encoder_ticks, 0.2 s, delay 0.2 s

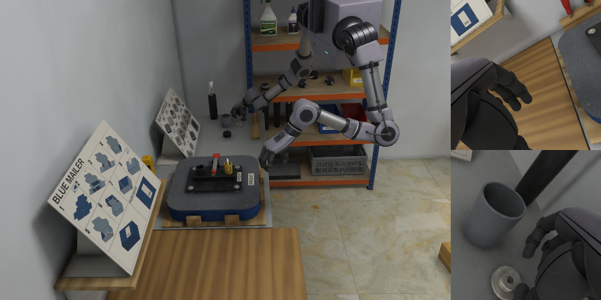R joints -10 27 57 -20 -32 85, 312 -598 33, 2 -4 -100, 50 -87 4, 18, tips 16 24 108, 23 69 109, 5 44 74, -11 40 66, -27 38 59. L joints -14 25 134 16 -81 17, 390 330 322, 0 0 -100, -100 0 0, 60, tips 15 -9 125, 24 -85 126, 5 -85 125, -14 -85 122, -36 -85 110. Torso joints 632. Base. Camera 765 1495 1143, -14 -84 -52, -98 21 -7
1931,2350,2701,1820,1685,3013,18,16,24,108,23,69,109,5,44,74,-11,40,66,-27,38,59,1885,2330,3577,2226,1130,2243,60,15,-9,125,24,-85,126,5,-85,125,-14,-85,122,-36,-85,110,632,0,0,2048

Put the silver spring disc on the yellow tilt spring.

1994,2325,2555,1724,1768,3080,18,16,23,108,23,70,109,5,44,74,-11,40,66,-27,38,59,1885,2330,3577,2226,1130,2243,60,15,-10,124,24,-84,126,5,-85,125,-14,-84,122,-36,-85,110,632,0,0,2048
